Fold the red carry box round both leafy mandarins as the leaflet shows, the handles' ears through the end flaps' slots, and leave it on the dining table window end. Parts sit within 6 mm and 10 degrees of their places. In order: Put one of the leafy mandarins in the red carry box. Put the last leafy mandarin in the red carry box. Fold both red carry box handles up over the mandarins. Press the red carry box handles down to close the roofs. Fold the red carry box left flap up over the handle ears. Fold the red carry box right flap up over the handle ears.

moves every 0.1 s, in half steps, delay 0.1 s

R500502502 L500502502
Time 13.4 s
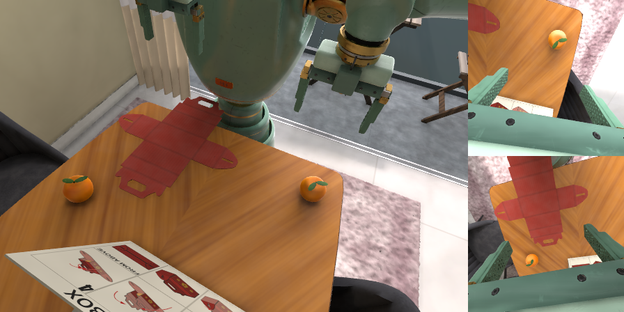C550 R473583394499600500590500457110e406533421 L549589348501600500590499457110e618541371

R500504500 L500504500
Re501490504 Le498488500
Re501484506 Le498480502
Re501480506 Le498474502
R500502502e501484506 L500502502e500476502
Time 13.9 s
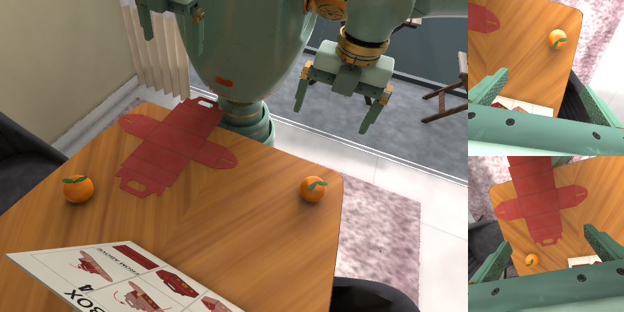C550 R473583394499600500590500457110e406532421 L549589348501600500590499457110e618539371

R500500502e501484506 Le501478504
hold
R500502500
hold
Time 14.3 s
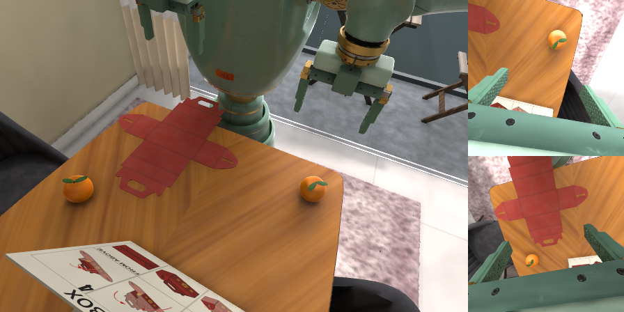C550 R473583395499600500590500457110e406530422 L550589348501600500590499457110e618535371

hold
hold
R479522486500528500500 L471530518500522500500
R458544468500558500500 L440558537500544500500
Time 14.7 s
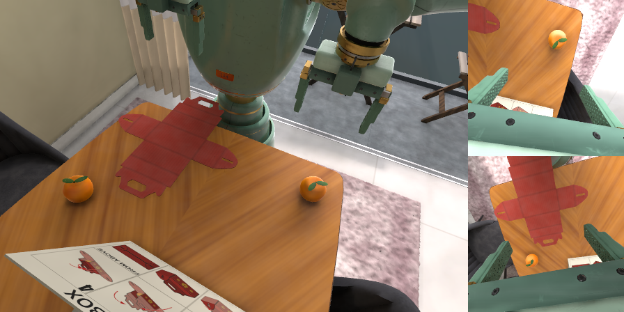C550 R473583395499600500590500457110e406530422 L549589348501600500590499457110e618536371

R447556460500570500500 L426570544500552498500
R447554462500568500496 L428570544498554500500
R451552463498568500500 L430570546500554502500
R451552461498568500500 L430570548500554502500
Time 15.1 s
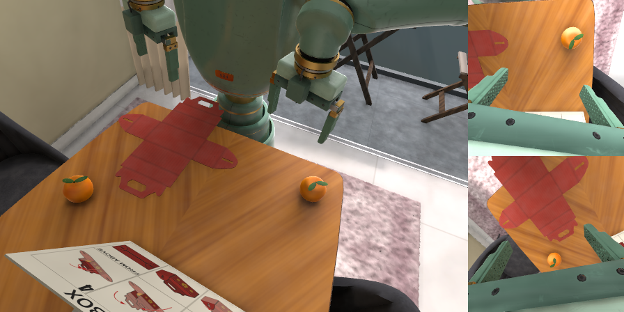C550 R463593387500600500561501421106e401537424 L536602356502600500570499429110e606535362

R449552462500568500500 L428570546500554502500
R449552462500568500500 L426570546500554502500
R449552462498570500500 L426572546500554502500
R449552462498568500496 L428570546500554502500
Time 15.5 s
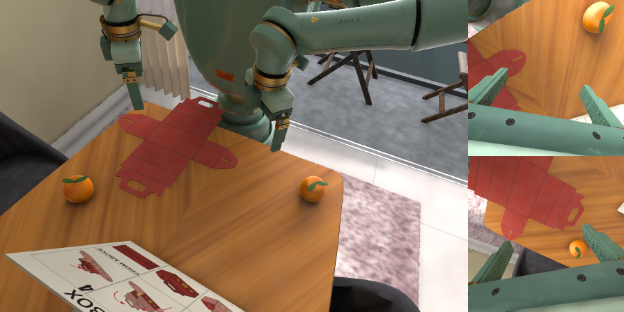C550 R452604379500600501515501401106e397546425 L521616366501600500537499407110e588540352

R451552461500568500500 L428570546500554502500
R451554461500570500500 L428572546498554502500
R449552462498568500500 L430570546498554502500
R449550462498568500500e498540502 L428568546500554502500
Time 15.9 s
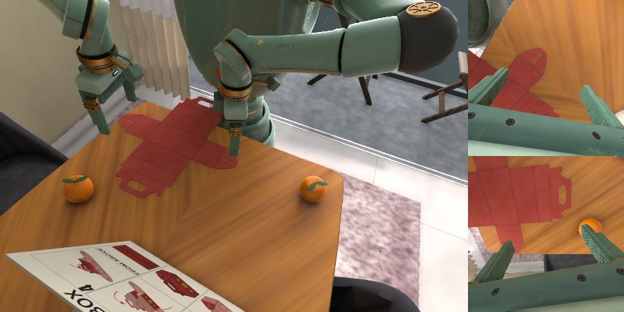C550 R441615371500600501464501407102e396554426 L506631376501600500499500400110e566550347

R451550461500568500500 L428568546500554502500
R451554461500568500497 L432568545500552502500
R451554461498568500500 L457544530500532502500
R451552461498568500500
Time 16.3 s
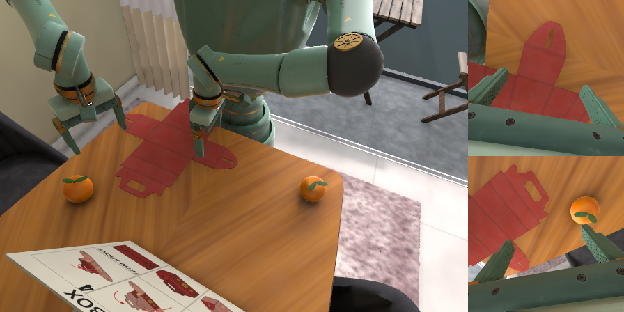C550 R430626363500600501423501436099e396563426 L491645385501600500461500408110e547563349

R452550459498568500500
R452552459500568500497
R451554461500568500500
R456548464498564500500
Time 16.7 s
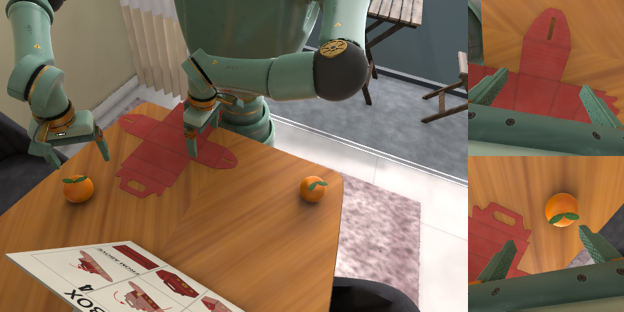C550 R419637355500600501402500482096e400571423 L489646386500600500456500410110e545565349

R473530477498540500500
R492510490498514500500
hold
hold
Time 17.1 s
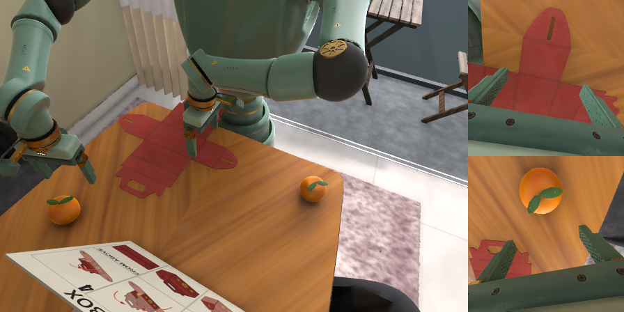C550 R412644350500600500401500513096e404575420 L489646386500600500456500410110e545565349

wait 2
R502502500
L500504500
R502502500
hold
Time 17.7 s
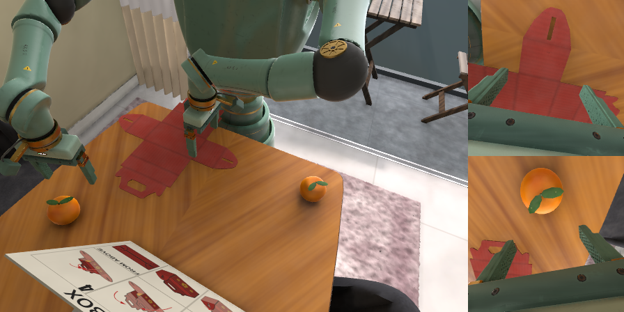C550 R412644350500600500401500512096e404575420 L489647386500600500456500410110e545565349

hold
hold
R493500469488502502500 L503524505
R485500440474504503500 L508546507
R482500426470504504500 L509556506
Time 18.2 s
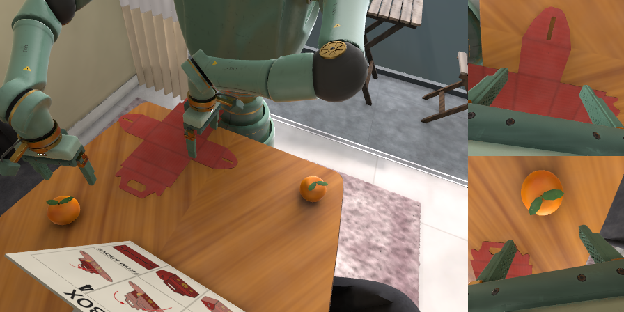C550 R412644348500600497401500513096e405576420 L489648387500600500456500410110e545566350

R483500432472502504500 L508550507
R490500455480502502500 L505540505
L502528502
L500520502
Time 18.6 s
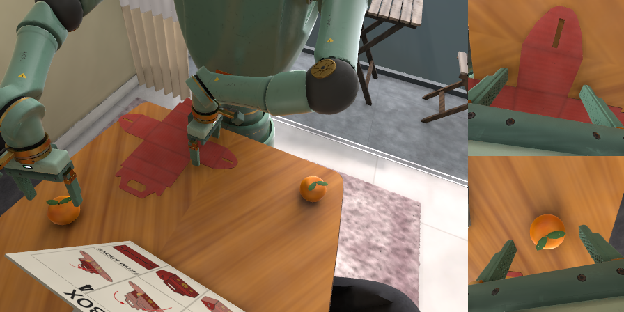C550 R409643334497598479401500514096e409577417 L491658388500600500456500410110e545574351

L500514502
L500510500
hold
hold
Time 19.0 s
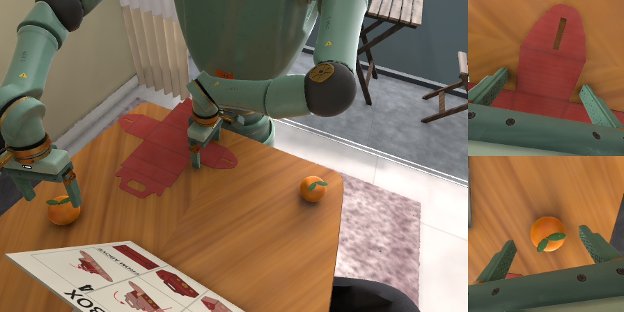C550 R409643334497597478401500515096e409578417 L491661388500600500456500410110e545576351

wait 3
R498504500
hold
R500502500
hold
R500506498
R500526500500496502500
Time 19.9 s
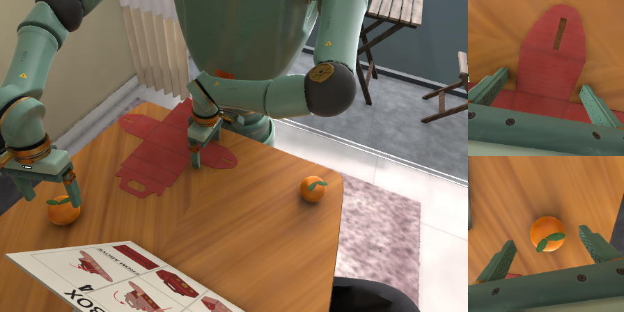C550 R409643334497597478401500515096e409578417 L491661388500600500456500410110e545576351

R502548500500492502500
R502562500498492500500 L500506500
R502560500498492500500 L500502500
R502544502
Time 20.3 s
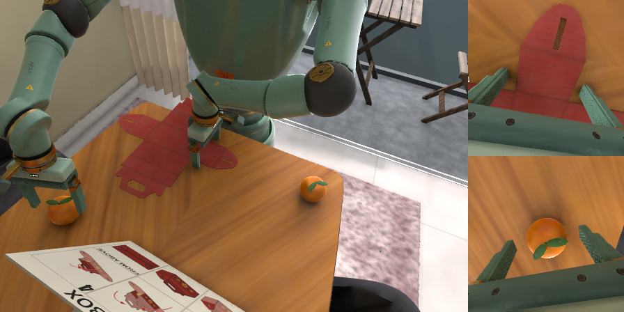C550 R409652334497597478401500510096e412582416 L491661388500600500456500410110e545576351

R502524502500498500465 L500502500498500500472
R500510500
hold
hold
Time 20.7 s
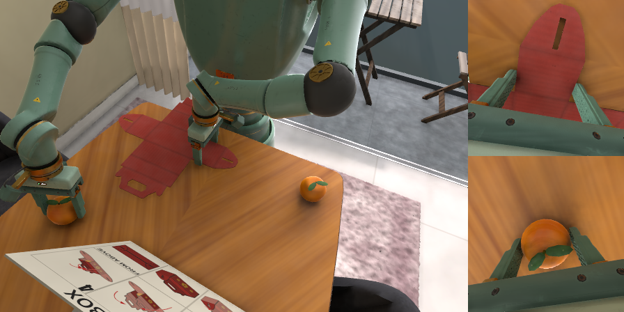C550 R409658334498597478400500508066e415585416 L491660388500600500456500410086e545575351

R502500500 L501502496500500500500
R502478500 L513500477500500500495
R507456503500496500500 L526498458
R525456513498474500500 L532500450
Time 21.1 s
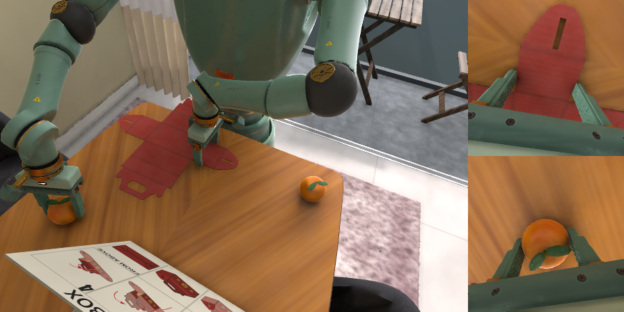C550 R409656334498597478400500508063e414584416 L492660386500600500456500410086e547575351

R547476527500452500500 L532500448
R558492533500440500500 L532502446
R565500535500434500500 L533502446
R567504537500434500500 L534502448
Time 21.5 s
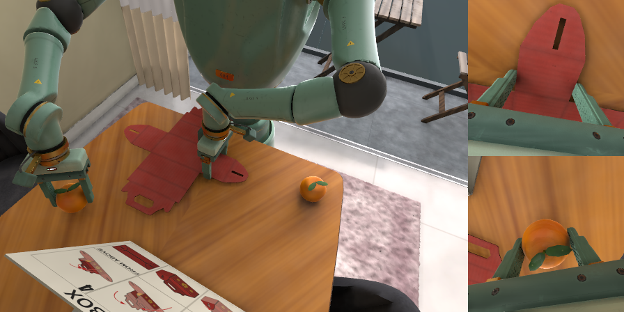C550 R417650339504597478402499479063e406581421 L499660375500600500456500410086e558573349

R568504539500432498500e488504513 L534500448
R568506539500432498500 L532500448
R568506539500432500500 L530502451
R568504539500434500500 L521502465
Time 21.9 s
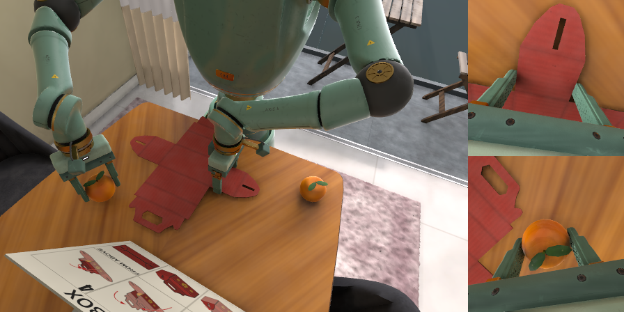C550 R431651346514597482423499436063e404582424 L505660363500600500456500410086e567571348

R568504539500434500500 L511502483500500500524
R566504541500434500500
R566504539502434498500
R566504539502434498500 L500496500
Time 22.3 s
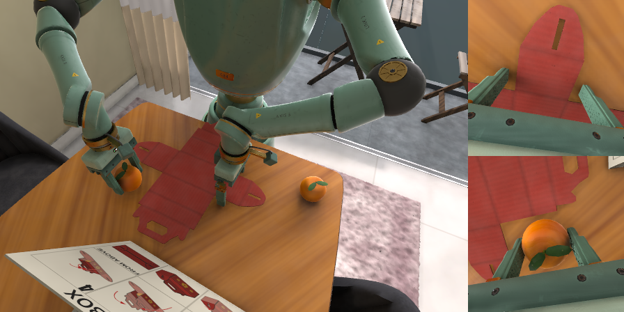C550 R446651355520598491463499407063e404581423 L508660358500600500456500410110e571571348

R564506540500434500500 L500484500
R564504540500434500500 L502450502
R564504542500434500500 L506420501
R562504540500436500500 L529428500500494500500
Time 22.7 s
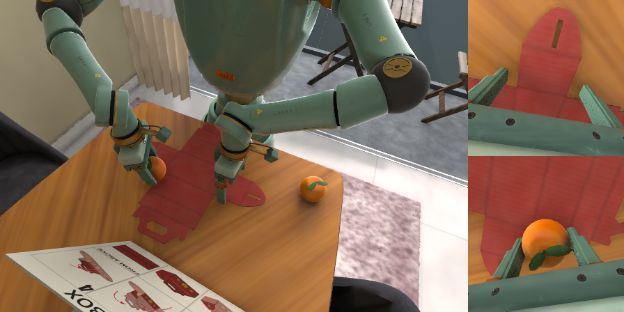C550 R459652363522598502511500401063e408580419 L508655358500600500456500410110e572567348

R562504540500436500500 L554452497500486500495
R561504538500436500500 L584478492500480500500
R557504535500440500500 L600496491500476500496
R536504523500462500500 L609504491500474500500
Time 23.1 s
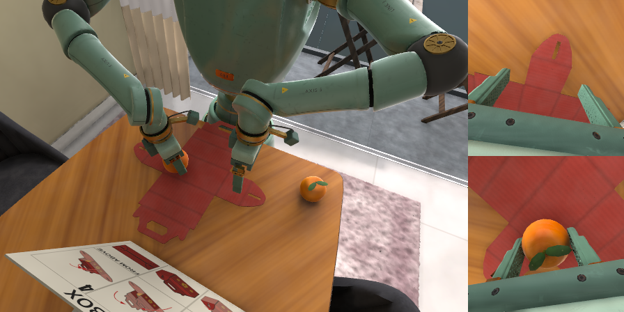C550 R471653370519598511551500414063e415578414 L516643357499600499462499408105e585560349

R512500510 L607504492502476498497
R500500502 L607504492502476498500
L607504492500474500497
L611506491500474500500
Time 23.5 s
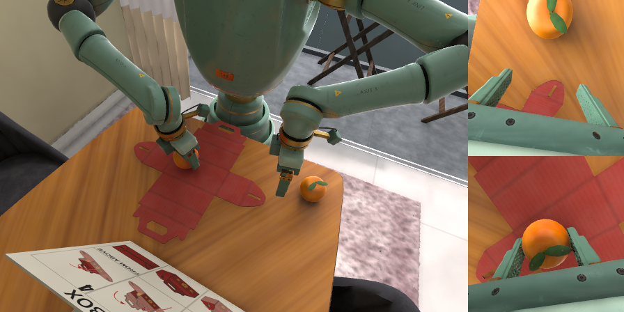C550 R477653374515598515569500428063e418577411 L539643355500600500479500402099e607559359

L600506491500478498500
L562504495500486498500
L522502499
hold
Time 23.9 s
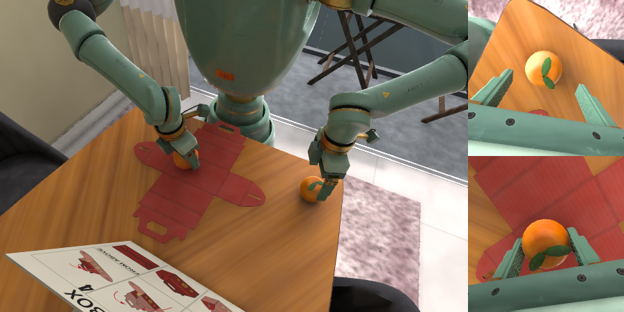C550 R477653374516598515569500428063e418577411 L561644353499600500497500400096e624560374

hold
L500528502
R498502500 L501552504
R494514499 L501564504500502500500
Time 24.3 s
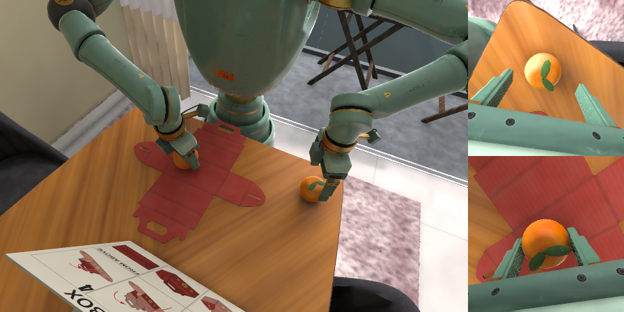C550 R477653374516598515569500428063e418577411 L561645353500600500497500400096e623560373

R487524499 L499560504500504500500e482508481
R490522500 L499542504500502500500e487504486
R496514501 L500524502e495508497
R500508500
